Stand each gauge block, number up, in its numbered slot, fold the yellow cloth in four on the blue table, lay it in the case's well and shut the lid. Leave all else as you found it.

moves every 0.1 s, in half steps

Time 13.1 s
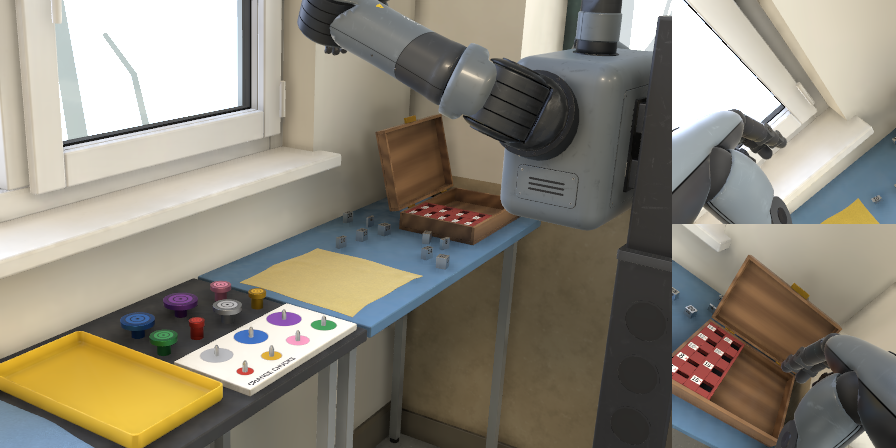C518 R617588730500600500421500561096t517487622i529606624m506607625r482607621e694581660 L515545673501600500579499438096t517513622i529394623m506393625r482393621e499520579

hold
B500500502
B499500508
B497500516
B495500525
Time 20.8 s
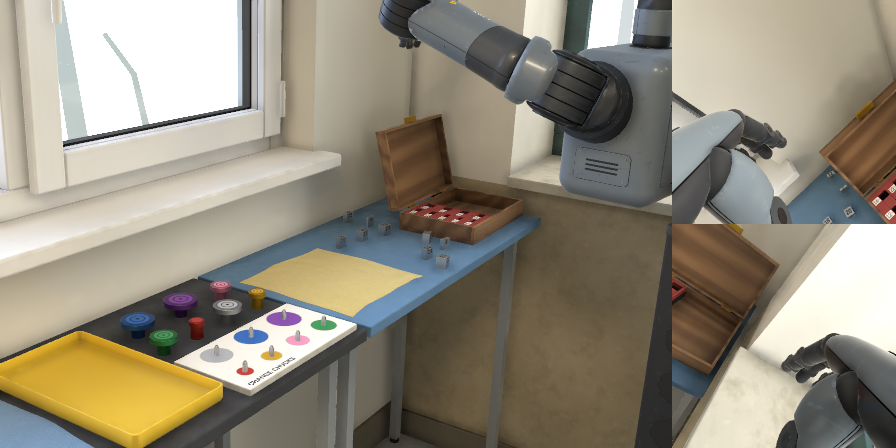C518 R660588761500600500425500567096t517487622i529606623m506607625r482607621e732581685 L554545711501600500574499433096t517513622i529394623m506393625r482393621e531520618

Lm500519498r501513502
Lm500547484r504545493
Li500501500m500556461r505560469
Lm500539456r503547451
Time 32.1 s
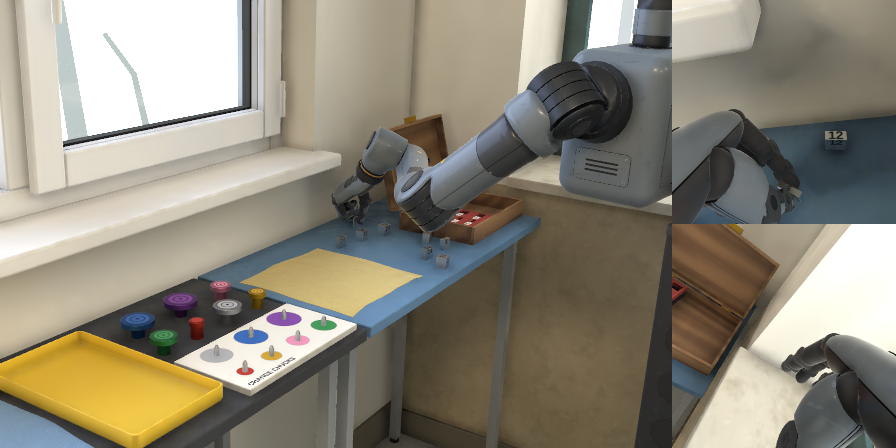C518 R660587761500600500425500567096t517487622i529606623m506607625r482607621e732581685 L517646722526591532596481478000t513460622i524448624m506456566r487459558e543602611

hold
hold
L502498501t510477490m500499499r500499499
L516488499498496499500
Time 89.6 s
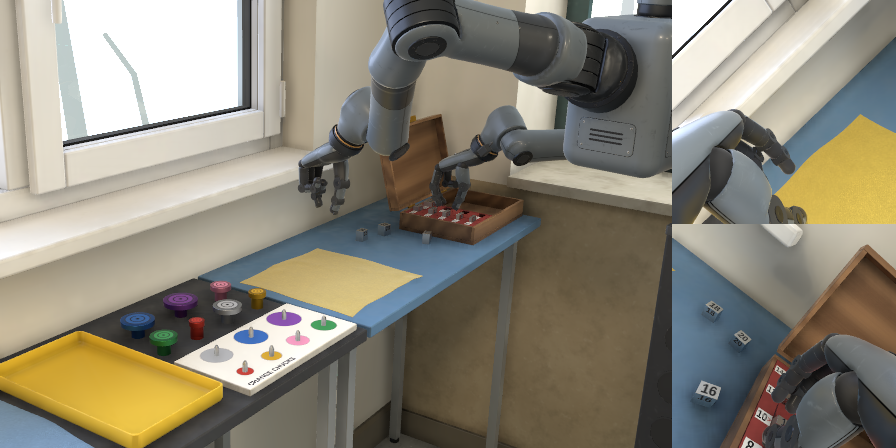C518 R565633721494600502419494558023t517527624i525566625m506566625r487540566e681590717 L498615643499600500574501433018t516478624i526429625m506456575r487460567e528521549

R413506481499512494500t500499500i500503500m500503500e399524496
R413508481498512496500t500497500i500503500m500503500e398516493
R414508487498510496500t500497500i500503500m500504500
R414508494498510496500t500497500i500503500
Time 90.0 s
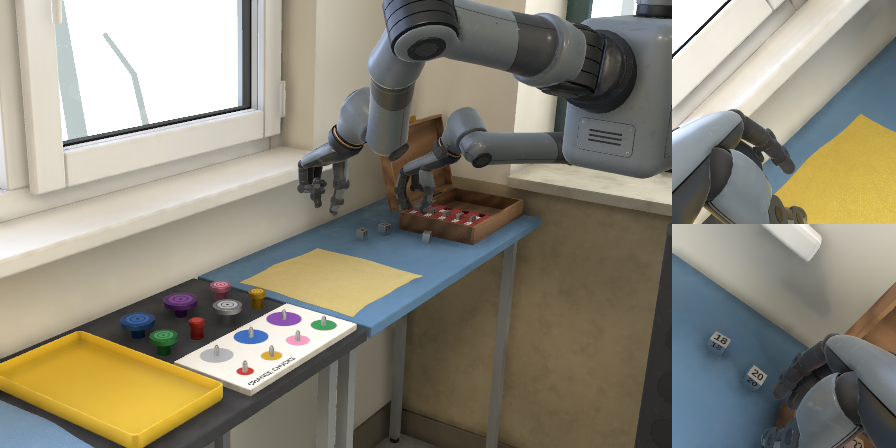C518 R546635718498600501424498565030t517524624i526570625m506570625r487540566e658594715 L497615643499600500574501433018t516478624i526429625m506456575r487460567e528521549

R421506499499508497500t500497500m500502500
R440504502498506499500i500502500m500502500
R463502504
R484500501
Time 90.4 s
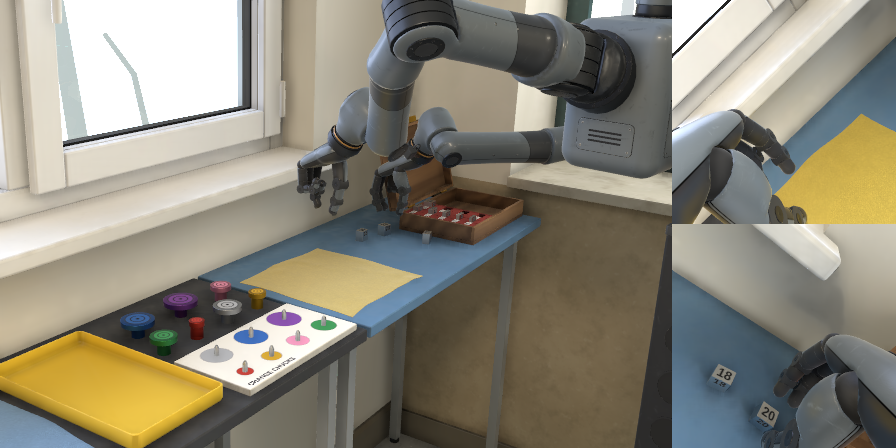C518 R534636718500600500427500568034t517522624i526572625m506572625r487540566e643593712 L497615643499600500574501433018t516478624i526429625m506456575r487460567e528521549

hold
R502498501
hold
hold
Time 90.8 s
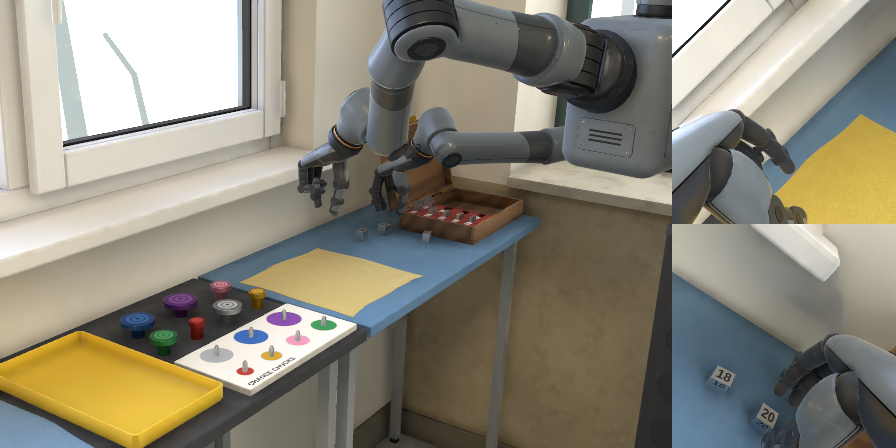C518 R534636718499600500426500568034t517522624i526572625m506572625r487540566e643593711 L497615643499600500574501433018t516478624i526429625m506456575r487460567e528521549

R495512507502500501500
R492526512t500502500m500499500
R490538515502500501500t500501500i500499500
R490544515503500502500t500503500i500497500m500497500
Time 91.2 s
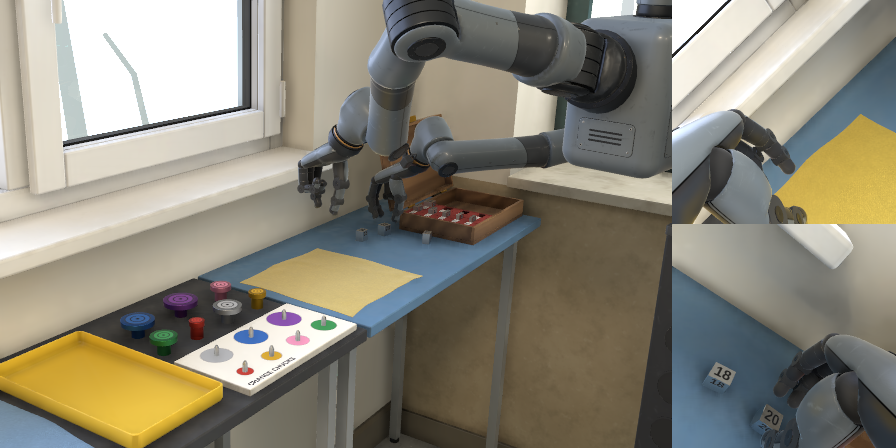C518 R532642721499600501427498568032t517523624i526571625m506572625r487540566e642593710 L497615643499600500574501433018t516478624i526429625m506456575r487460567e528521549

R493540510t501505499m500497499
R498528503t500501500m500498500
R500514500
hold
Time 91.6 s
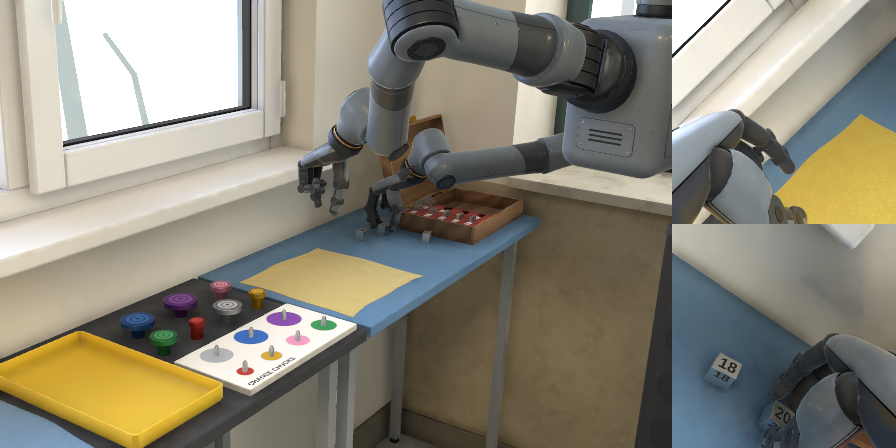C518 R532647722498600502426497568028t517525623i526569625m506569625r487540566e641594709 L497615643499600500574501433018t516478624i526429625m506456575r487460567e528521549

hold
Rt500502500i500497500m500497500
Rt500504500i500495500m500494500
Rt500505500i500495500
Rt500504500i500495500m500494500
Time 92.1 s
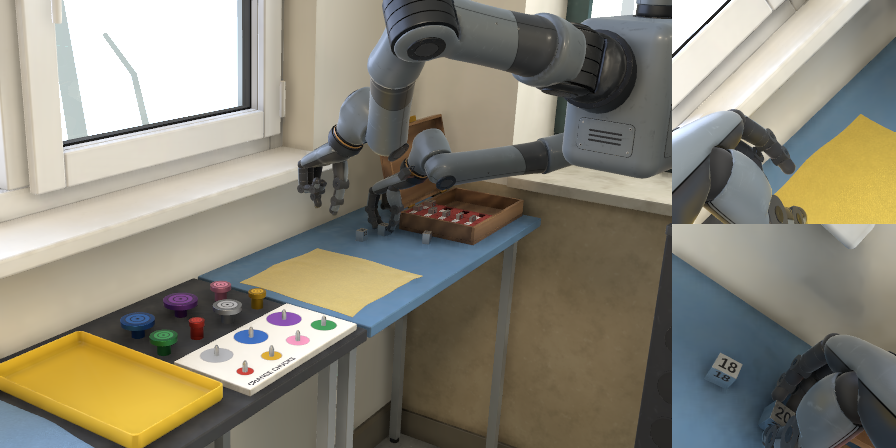C518 R532647722498600502427497568022t517527624i525566625m506565625r487540566e642594709 L497615643499600500574501433018t516478624i526429625m506456575r487460567e528521549

Rt500504500i500495500m500494500
Rt500499500i499495500m500499500
Rt500505498i500498499m500497498
Rt501516495i500494497m500493496r500500498
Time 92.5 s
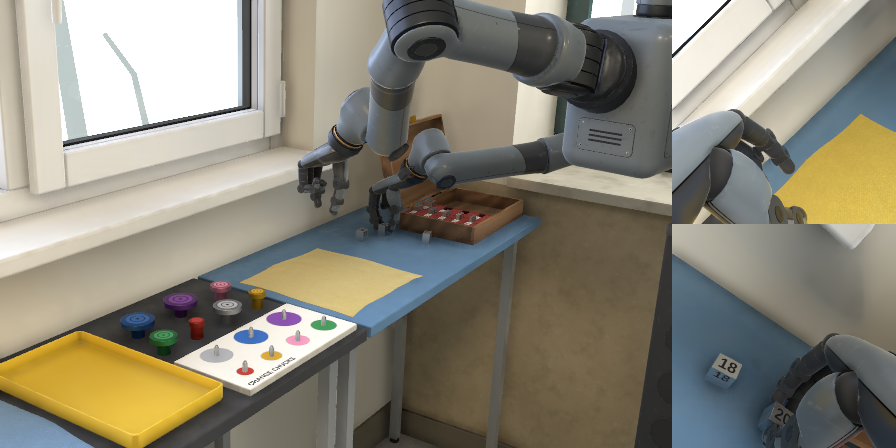C518 R532647722498600502427497568018t517527624i525561625m506562625r487540566e642594709 L497615643499600500574501433018t516478624i526429625m506456575r487460567e528521549

Rt503526491i499490496m500489495r500500497
R500500500t503526491i499488496m500488495
R501496498r500500497
R505480493r500500497e506494509
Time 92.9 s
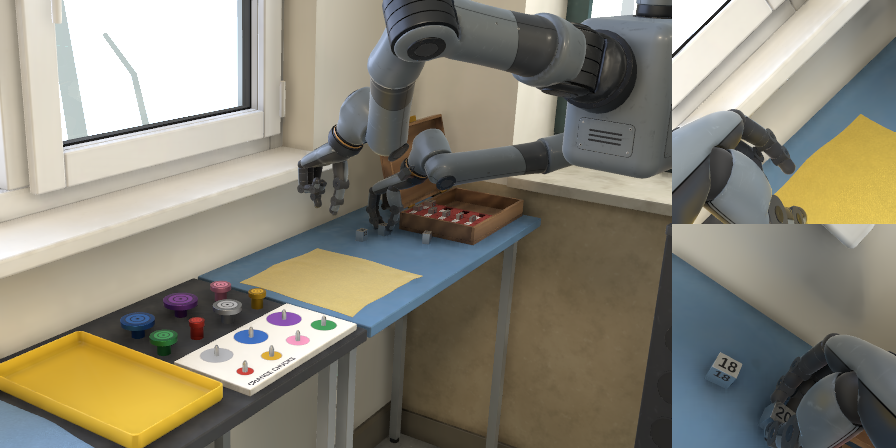C518 R532647721498600502427497568014t517531623i525562624m506561625r487540563e642594709 L497615643499600500574501433018t516478624i526429625m506456575r487460567e528521549

R511460488e510492514
R519440472497496501500r500500497e519494515
R531428466496492499500
R551434496494492498500
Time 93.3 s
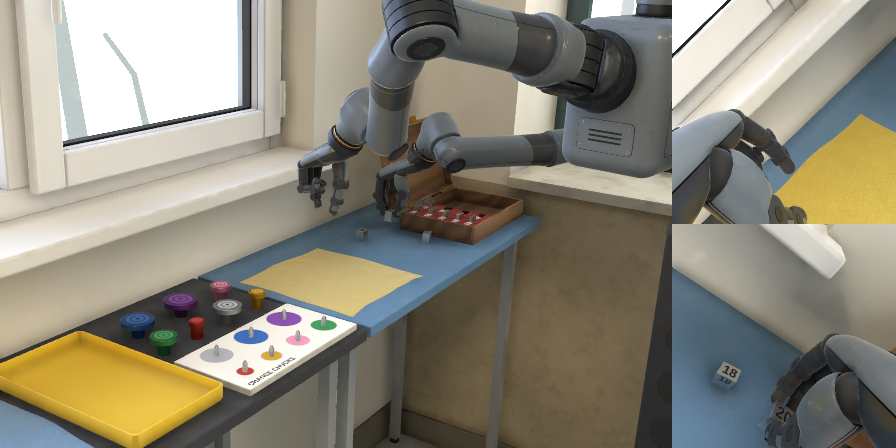C518 R536635716498600500425498566014t517531623i525562624m506561625r487540559e646593712 L497615643499600500574501433018t516478624i526429625m506456575r487460567e528521549

R569448533495490497500m500488494r500501498
R575458557495490497500
R575464567494492498500
R576480569496494499500r500501499e582470530
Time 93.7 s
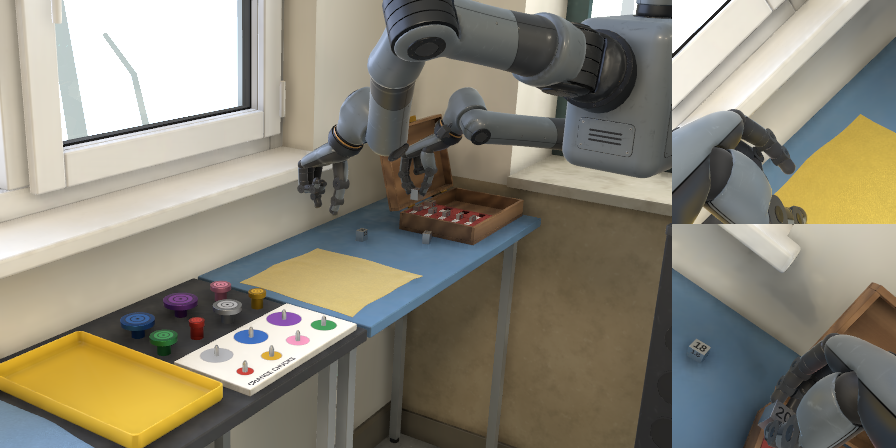C518 R552625726499600496420501561014t517531623i525562624m506561624r487541558e662590719 L497615643499600500574501433018t516478624i526429625m506456575r487460567e528521549

R575498567497492498500
R573520563497492498500
R566538555496494499500
R543544537
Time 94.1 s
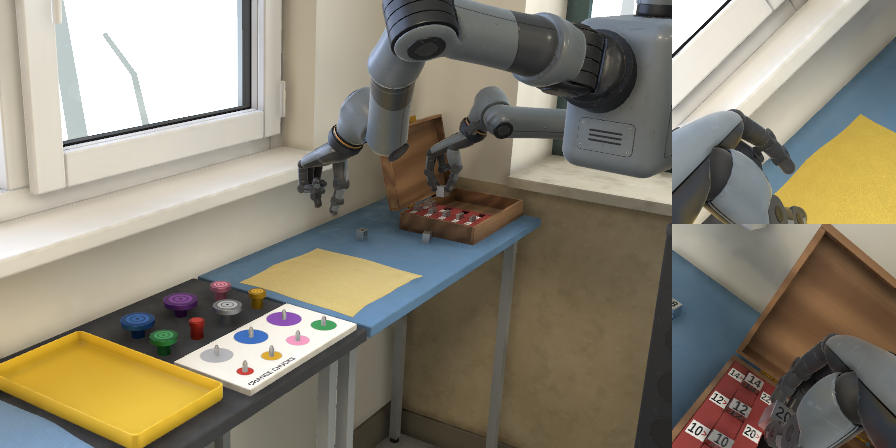C518 R566628738500600494417503556014t517531623i525562624m506561624r487542557e679584722 L497615643499600500574501433018t516478624i526429625m506456575r487460567e528521549

R519538518498498499500
R507522505
R502508501501500498500
hold
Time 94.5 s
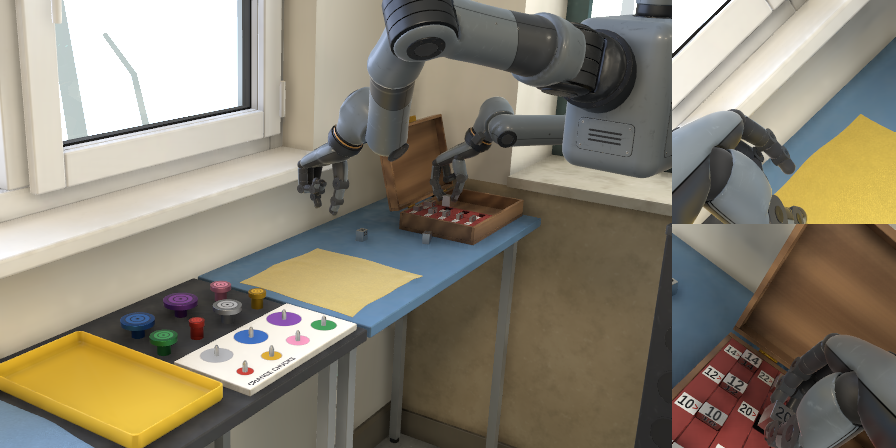C518 R570635742501600493417504555014t517531623i525562624m506561624r487542557e681585721 L497615643499600500574501433018t516478624i526429625m506456575r487460567e528521549

hold
hold
R499502497503498499500
R498506496503494499500
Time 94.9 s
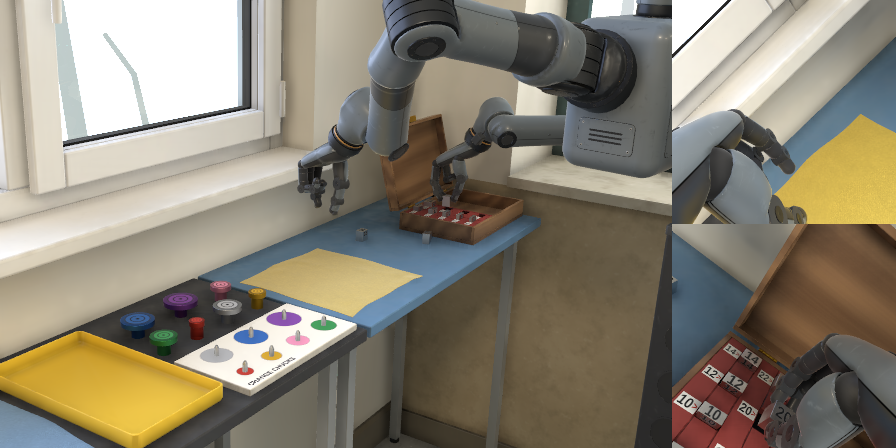C518 R570635742501600494417504555014t517531623i525562624m506561624r487542557e680585721 L497615643499600500574501433018t516478624i526429625m506456575r487460567e528521549

R498508496
R498508499
R499506502
R499504504
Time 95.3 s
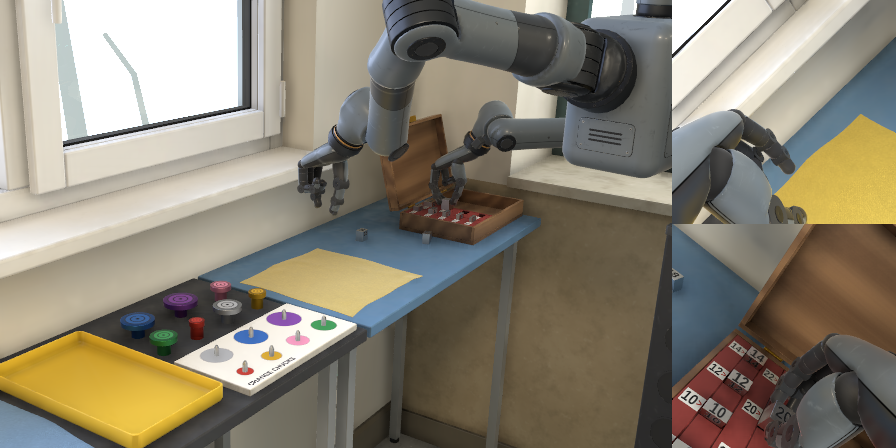C518 R570637742501600494415504553014t517531623i525562624m506561624r487542557e680585721 L497615643499600500574501433018t516478624i526429625m506456575r487460567e528521549

R501504503504500501500
R501506498511500502500
R502508497512500504500
R501508496509500504500
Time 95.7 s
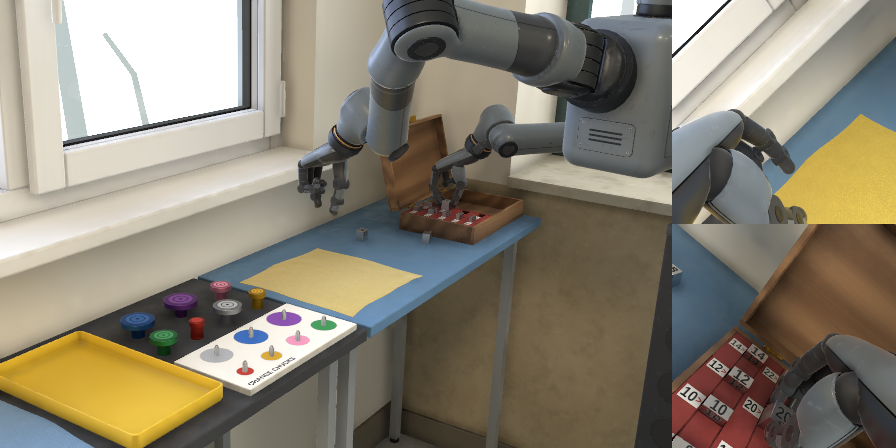C518 R570638742500600500415500553014t517531623i525561624m506561624r487542557e681587719 L497615643499600500574501433018t516478624i526429625m506456575r487460567e528521549

R501506496506500502500
hold
hold
Rt502516495i499492497m500492497
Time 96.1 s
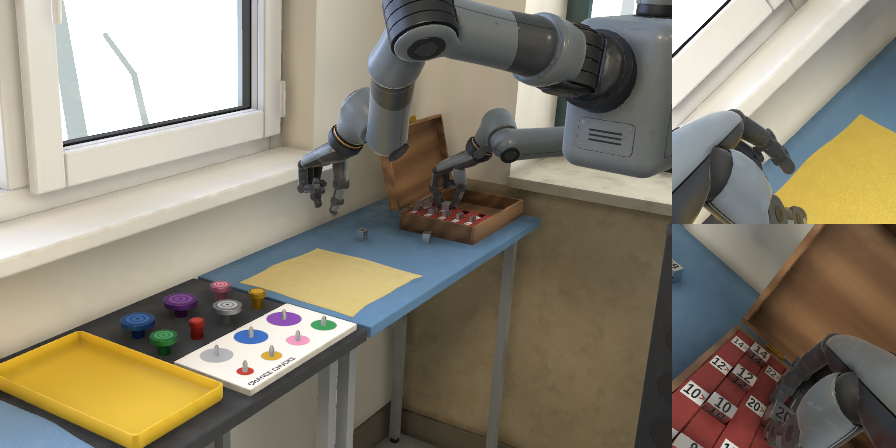C518 R570639741499600503415497553014t517531623i525562624m506561624r487542557e681588718 L497615643499600500574501433018t516478624i526429625m506456575r487460567e528521549

R500502500t500504499i500498499m500498499
R502502501t500499500i500501500m500501500
Rt500499500i500501500m500501500
Rt500498500i500502500m500501500
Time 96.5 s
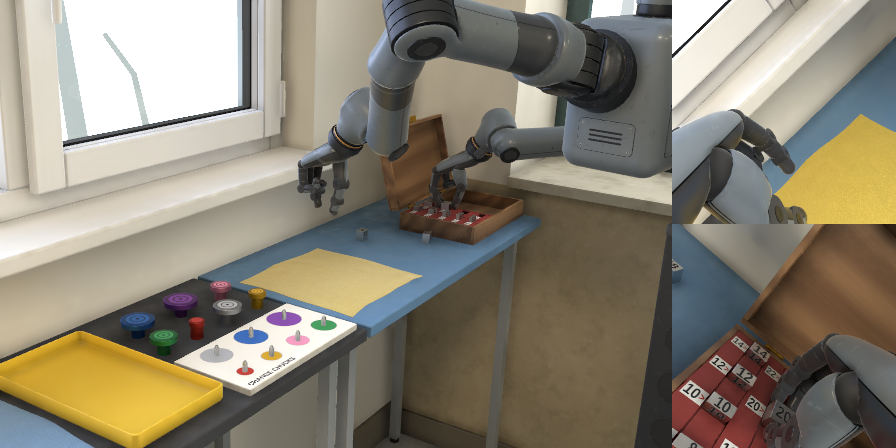C518 R570639741499600503415497553018t517529623i525564625m506563625r487542557e681587719 L497615643499600500574501433018t516478624i526429625m506456575r487460567e528521549

Rt500497500i500502500m500502500
Rt500494500i500505500m500506499r500499502
Rt500494500m500506499r500499505
Rt500494501m500506500r500499505
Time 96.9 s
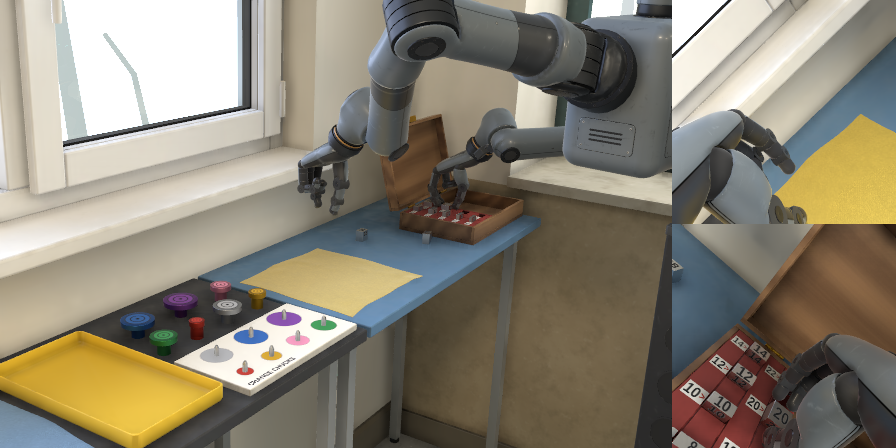C518 R570639741499600503415497553027t517525623i525568625m506568624r487541560e681587718 L497615643499600500574501433018t516478624i526429625m506456575r487460567e528521549

Rm500504500r500499506
Rm500504501r500499505
hold
R500502500r500500502
hold
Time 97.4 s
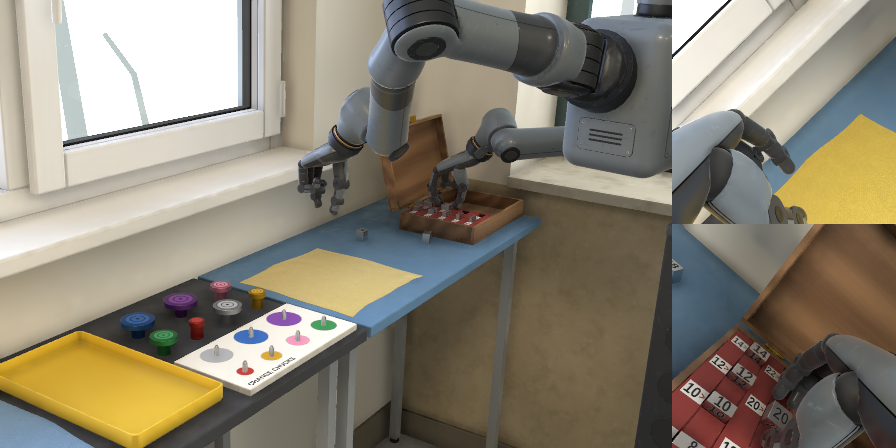C518 R570639741499600503415497553030t517523624i526569625m506569624r487540566e681587718 L497615643499600500574501433018t516478624i526429625m506456575r487460567e528521549

R498494499m500502501
R497476498
R488462489t500502500m500500501
R463468465m500498500
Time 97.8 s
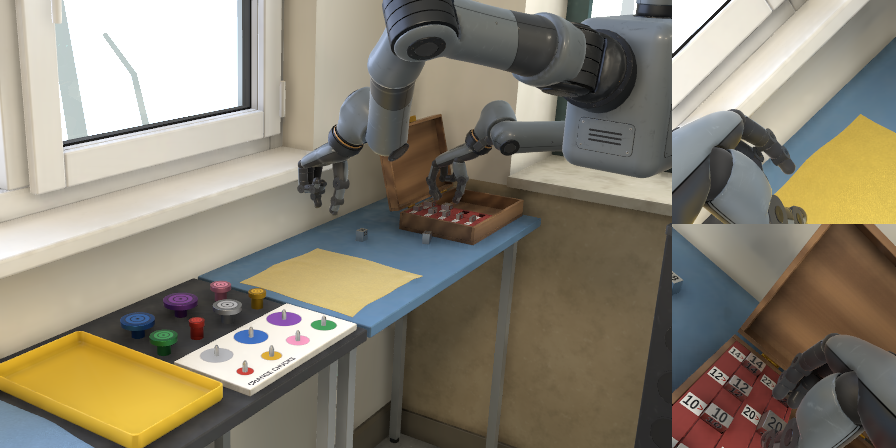C518 R568634739499600503415497553031t517523624i526569625m506571625r487540566e681587719 L497615643499600500574501433018t516478624i526429625m506456575r487460567e528521549

R440480442e445516499
R430492432e431520494
R427500430
R426504432497500501500
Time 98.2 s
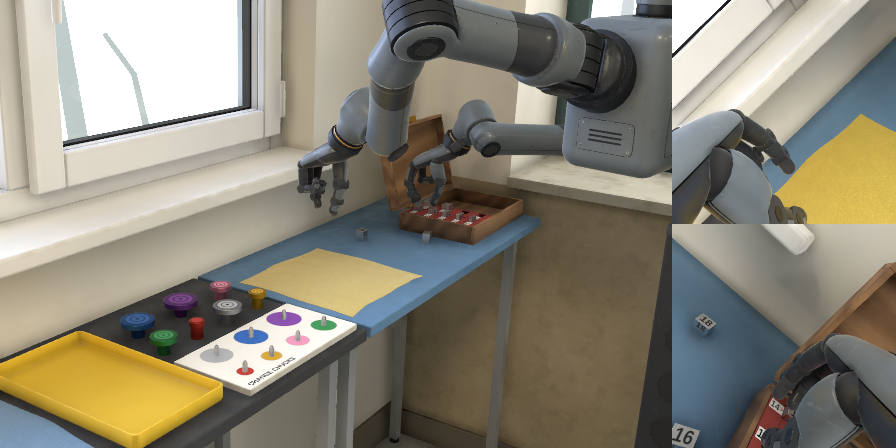C518 R555632726499600503415498553029t517524624i526569625m506569625r487540566e666591718 L497615643499600500574501433018t516478624i526429625m506456575r487460567e528521549

R423504435t500499500i500501500m500501500
R417504445
R411506456498500499500i500501500
R408510468i500501500m500501500
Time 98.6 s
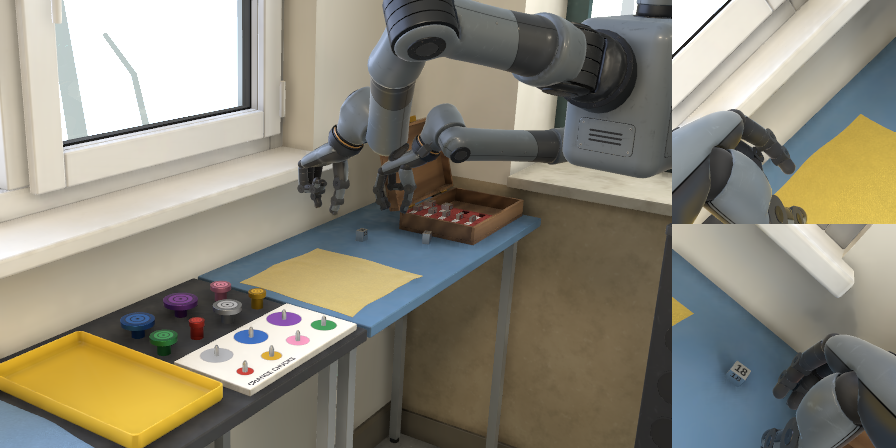C518 R534634713500600501415499553030t517523624i526570625m506570625r487540566e647594712 L497615643499600500574501433018t516478624i526429625m506456575r487460567e528521549

R413510481t500499500i500501500
R431508491499500502500e436482483
R456504497e458484490
R481502499
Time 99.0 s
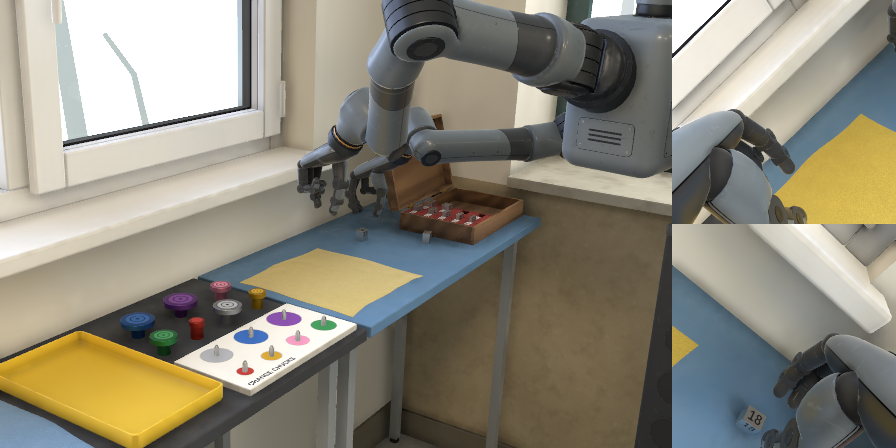C518 R521635711500600500416500554032t517523624i526571625m506571625r487540566e632590708 L497615643499600500574501433018t516478624i526429625m506456575r487460567e528521549

hold
hold
hold
R496512499
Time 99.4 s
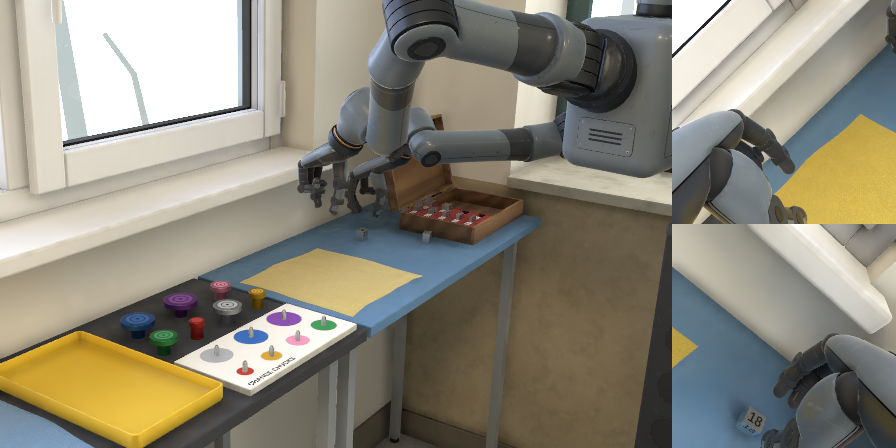C518 R520636711499600500416499554032t517523624i526571625m506571625r487540566e632590707 L497615643499600500574501433018t516478624i526429625m506456575r487460567e528521549

R492528497501500503500t500501500i500499500m500499500
R492540494
R493546495501500503500t500503500i500497500m500497500
R495540497t500505499m500498499
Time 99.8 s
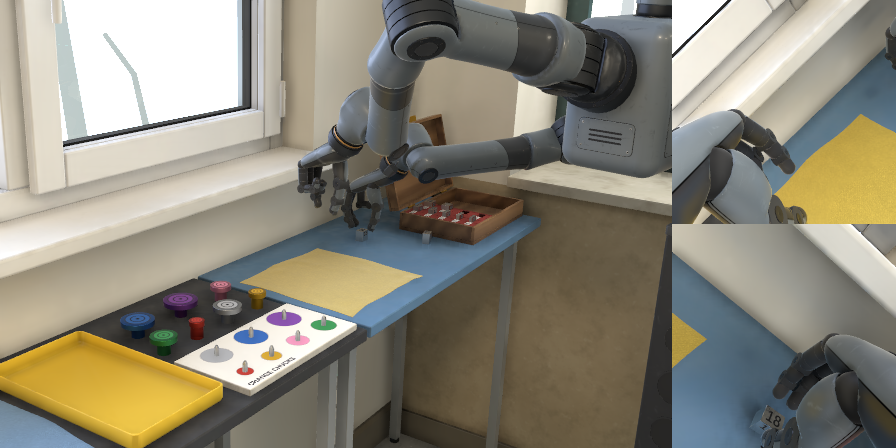C518 R519645711498600501416498554028t517524624i526569625m506569625r487540566e631592704 L497615643499600500574501433018t516478624i526429625m506456575r487460567e528521549

R498530499502502501500t500502500m500499500
R500516500
hold
hold
Rt500503500i500497500m500497500
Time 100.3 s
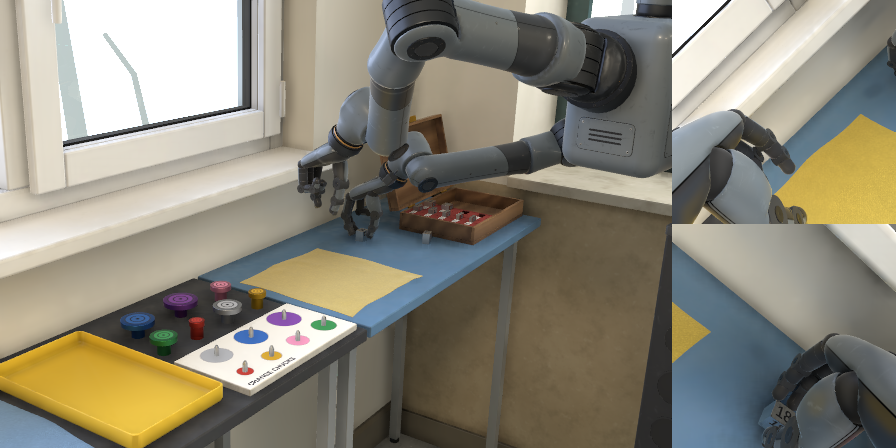C518 R518648711498600501416497554026t517526624i525568625m506569625r487540566e630593703 L497615643499600500574501433018t516478624i526429625m506456575r487460567e528521549

Rt500505500i500495500m500495500
Rt500505500i500495500m500494500
Rt500505500i499495500m500494500
Rt500505500i499495500m500494500
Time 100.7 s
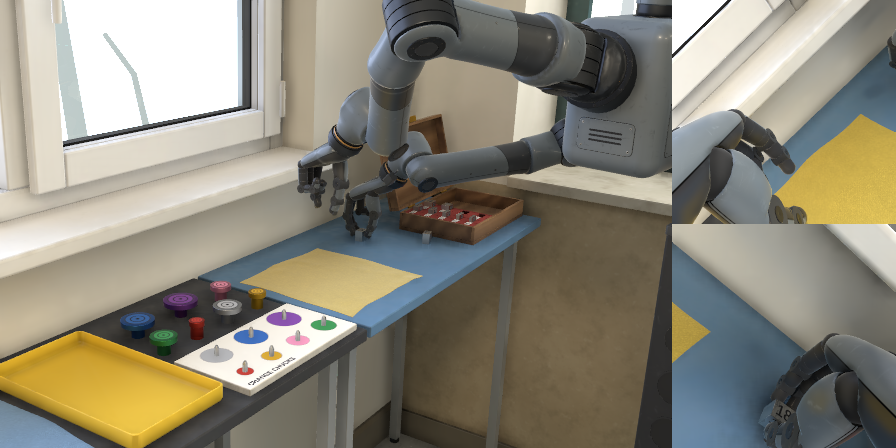C518 R518648711498600501416497554016t517530624i525563625m506563625r487540566e631593703 L497615643499600500574501433018t516478624i526429625m506456575r487460567e528521549

Rt500501499i500499499m500499499
Rt501511496i500495498m500495497r500500499
Rt502521492i499491496m500491495r500500497
R500496500t503526490i499488496m500488495
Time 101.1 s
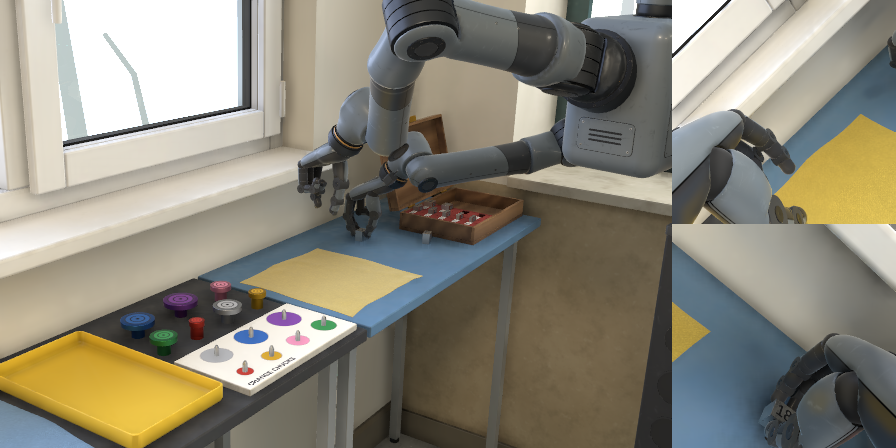C518 R518648711498600501416497554013t517532623i525562624m506561624r487540565e631593703 L497615643499600500574501433018t516478624i526429625m506456575r487460567e528521549

R502478501i499487496r500500497
R505458503m500488495r500500497
R525444513r500500497
R547440523498500499500r500500497e546494539
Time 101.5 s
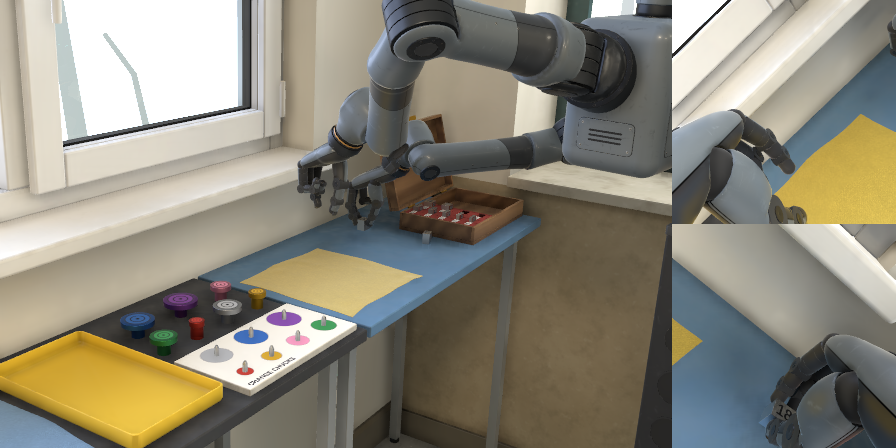C518 R521640712497600502416497554012t517533623i525561625m506561624r487540561e633592706 L497615643500600500574501433018t516478624i526429625m506456575r487460567e528521549

R569454533496500499500e565498543
R586472537r500501497e580502538
R589472540497500498500
R586462537495502497500
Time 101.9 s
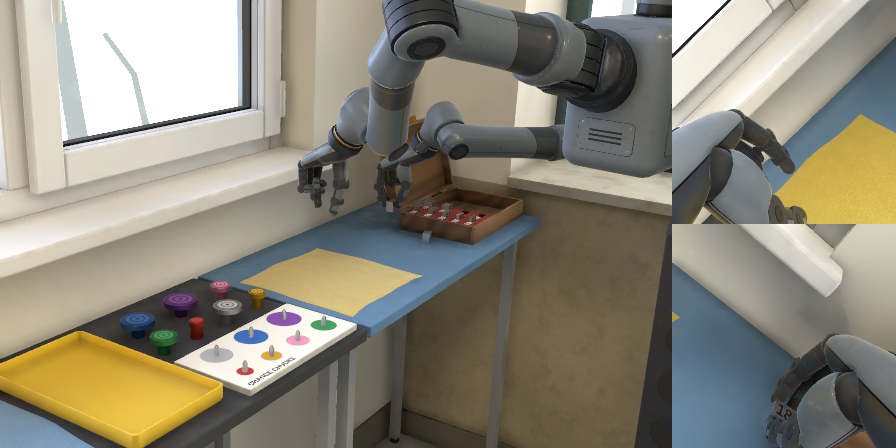C518 R538631719498600499416498554012t517533623i525561625m506561624r487541558e650592714 L497615643499600500574501433018t516478624i526429625m506456575r487460567e528521549

R581452534t503524491r500501499
R579448533497500498500
R583456535495500497500
R586470537
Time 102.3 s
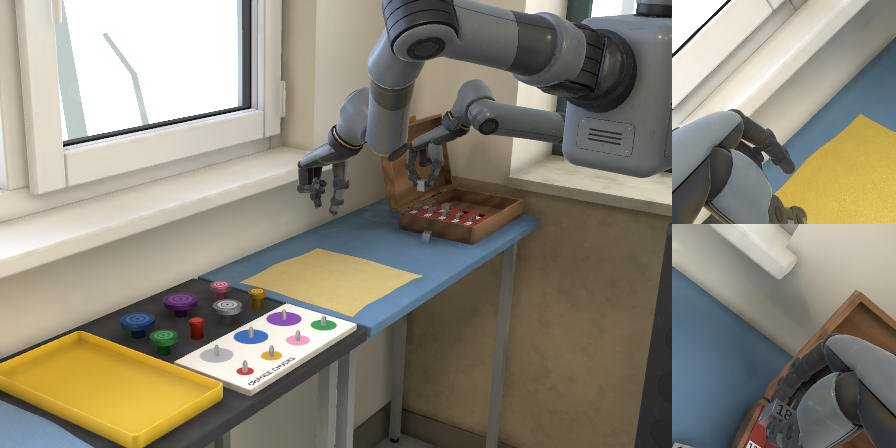C518 R556621726499600497416501555012t516533623i525561625m506561624r487542557e666589719 L497615643500600500574501433018t516478624i526429625m506456575r487460567e528521549

R586500537497502498500e585478507
R583530535495502497500
R575550532
R562558526497500498500
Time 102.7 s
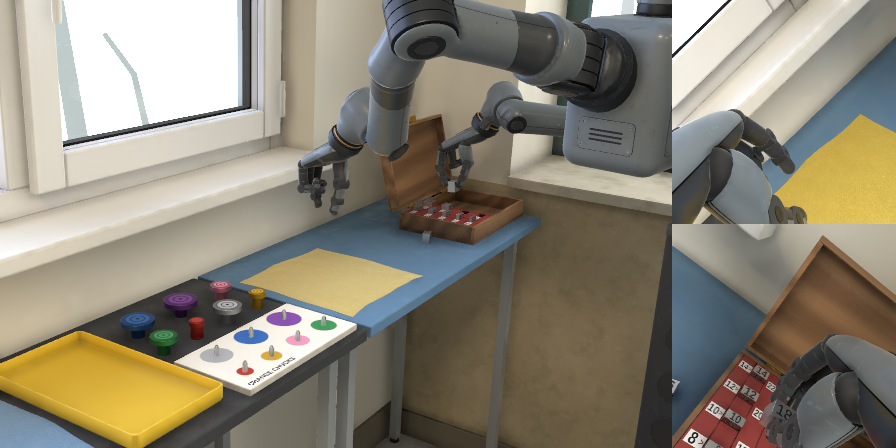C518 R573626734500600494417503555012t516533623i525561625m506561624r487542557e684586719 L497615643499600500574501433018t516478624i526429625m506456575r487460567e528521549

R540554516
R519544508
R506526502
hold
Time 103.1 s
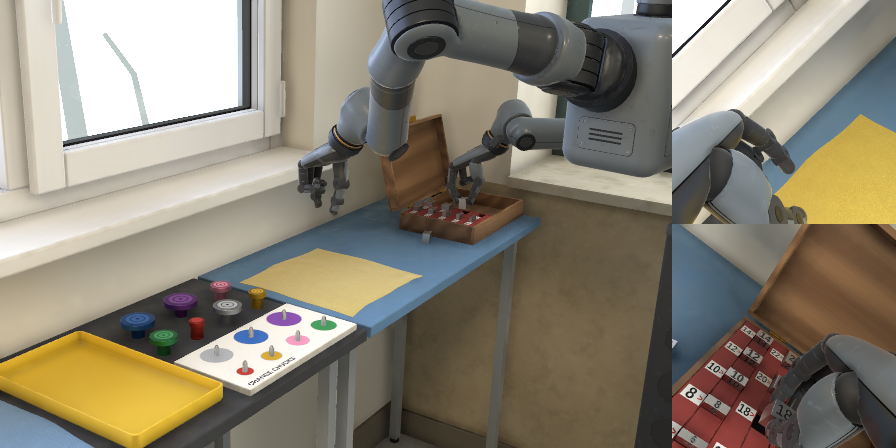C518 R579635736501600493417504555012t516533623i525561625m506561624r487542557e690586716 L497615643499600500574501433018t516478624i526429625m506456575r487460567e528521549

hold
hold
R501500498502500501500
R501504496502500504500
R503506492504498505500
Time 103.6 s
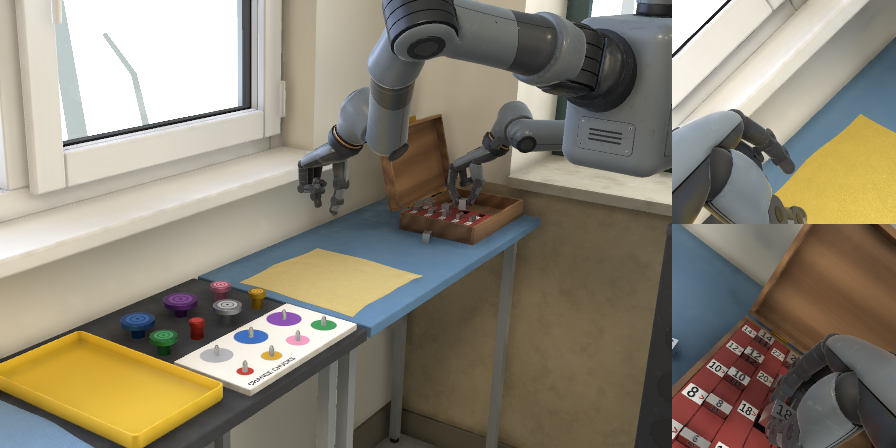C518 R579636736499600494417503555012t516533623i525561625m506561624r487542557e690587716 L497615643499600500574501433018t516478624i526429625m506456575r487460567e528521549

R503506495
R500504500502500501500
R499506502
R499506504
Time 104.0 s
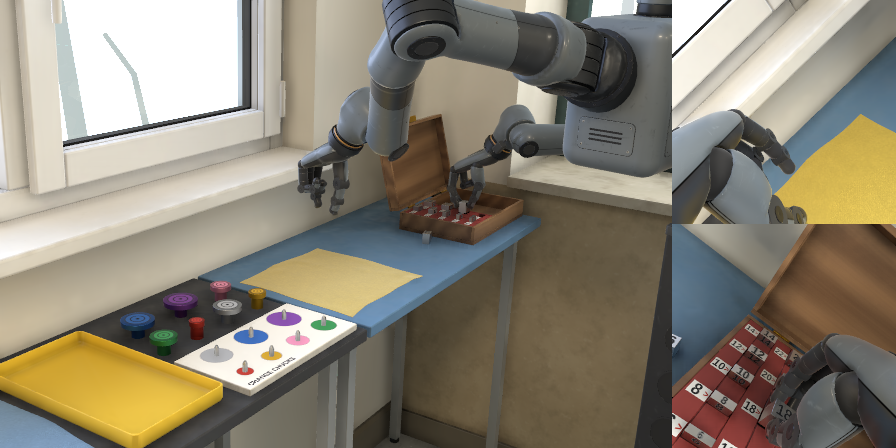C518 R579637735498600495416501555012t516533623i525561625m506561624r487542557e691587715 L497615643499600500574501433018t516478624i526429625m506456575r487460567e528521549

R502506501506500502500
R502506497511500505500
R502508494511500505500
R502506494509500504500
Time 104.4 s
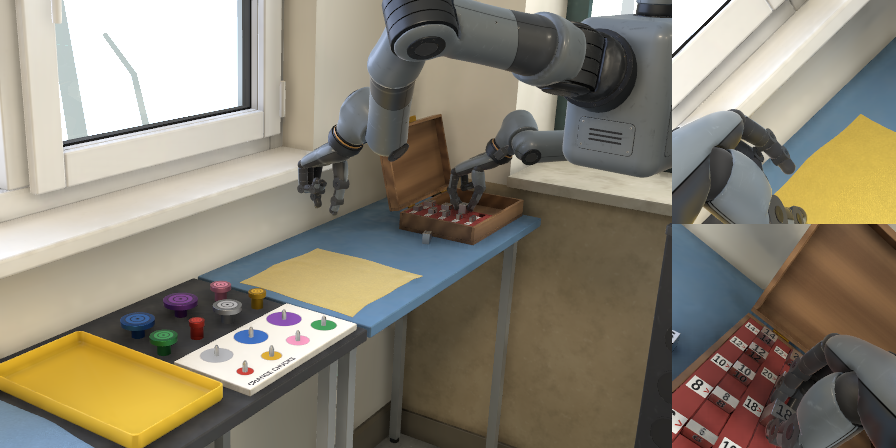C518 R579638735495600502416495555012t516533623i525561625m506561624r487542557e692589712 L497615643499600500574501433018t516478624i526429625m506456575r487460567e528521549

hold
hold
R500502500
hold
Rt503517495i499491497m500492497
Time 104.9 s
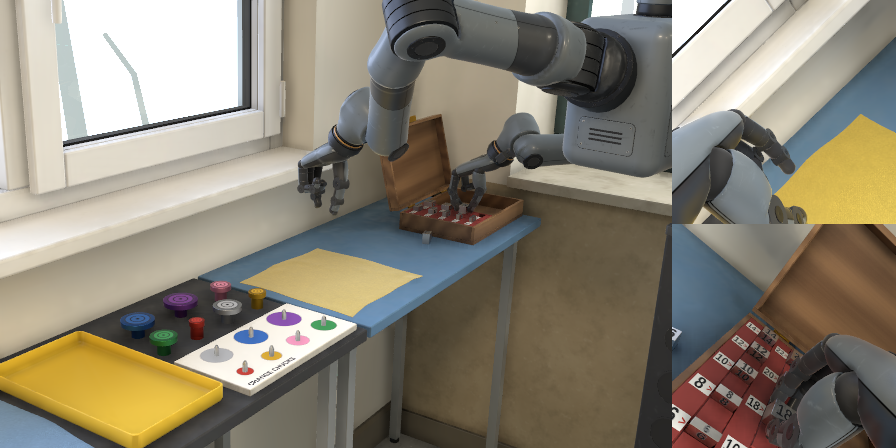C518 R579639735495600504416493554012t516533623i525561625m506561625r487542557e693590711 L497615643499600500574501433018t516478624i526429625m506456575r487460567e528521549

Rt501505499i500497499m500497499
R500504500t500499500i500501500m500501500
R500504500t500499500i500501500m500501500
Rt500498500i500501500m500501500
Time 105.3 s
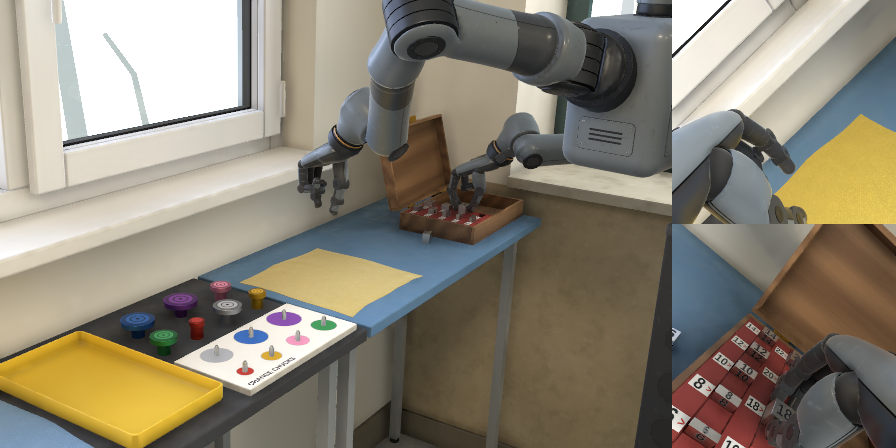C518 R579639735495600504416493554015t516532623i525563625m506563625r487542557e693590712 L497615643499600500574501433018t516478624i526429625m506456575r487460567e528521549

Rt500497500i500502500m500502499
Rt500494500i500504499m500504499r500499502
Rt500493500i500504499m500504499r500499505
Rt500492501r500498506
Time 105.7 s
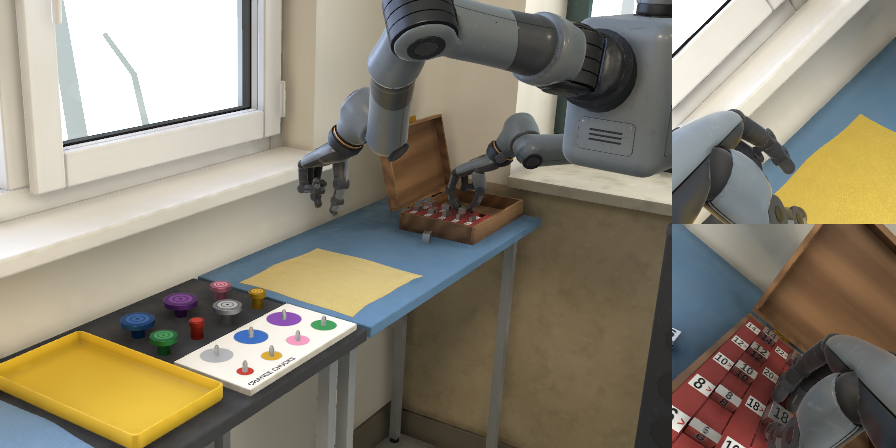C518 R579639735495600504416493554021t516529622i525567624m506567624r487541559e693590712 L497615643499600500574501433018t516478624i526429625m506456575r487460567e528521549

Ri500501500m500501500r500499506
Rt501494502r500500505
Rt501494502r500500503
hold
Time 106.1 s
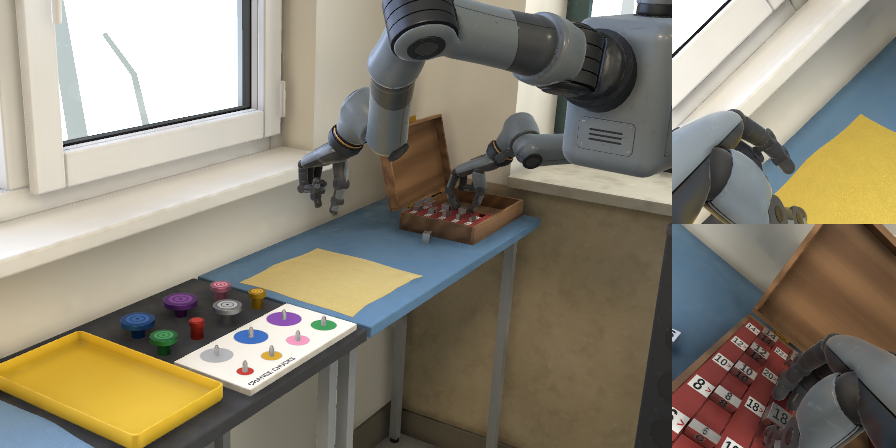C518 R579639735494600504416493554025t517527623i525568624m506568624r487540566e693590712 L497615643499600500574501433018t516478624i526429625m506456575r487460567e528521549

R503504499t500494501
R501498498
R502482497
R495466489t500498500
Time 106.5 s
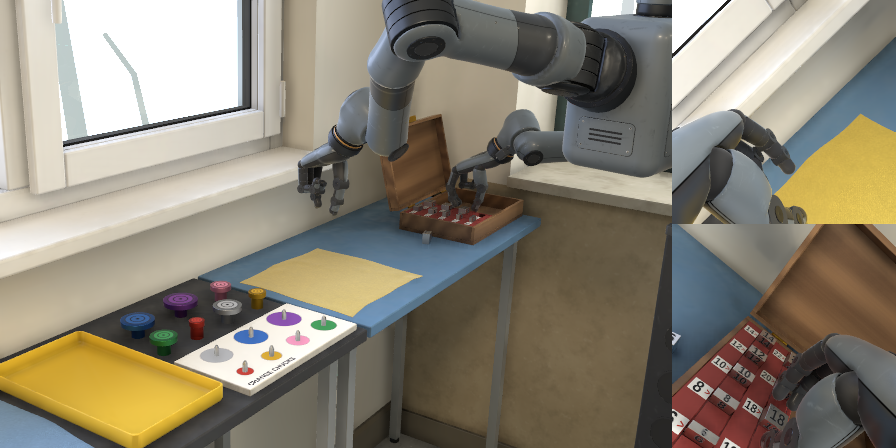C518 R579636735495600504416494555030t517521624i525568624m506568624r487540566e693589712 L497615643499600500574501433018t516478624i526429625m506456575r487460567e528521549

R473468465501496498500t500503499
R452480443499490497500i500501500
R440496432498486496500e444518507
R437508432498482496500i500502500m500502500
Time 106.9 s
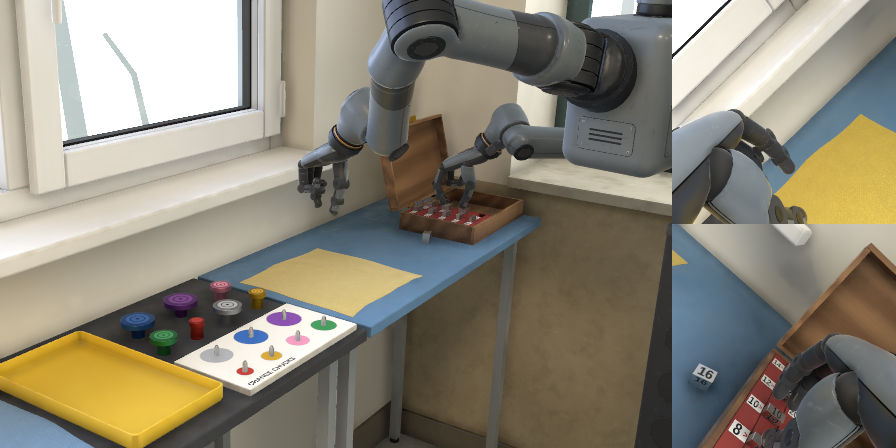C518 R569633722497600503412496548028t517524623i526569624m506568624r487540566e684592713 L497615643499600500574501433018t516478624i526429625m506456575r487460567e528521549

R439512444498478496500
R445514453496476495500t500499500
R456512462497480498500
R469506471498488499500
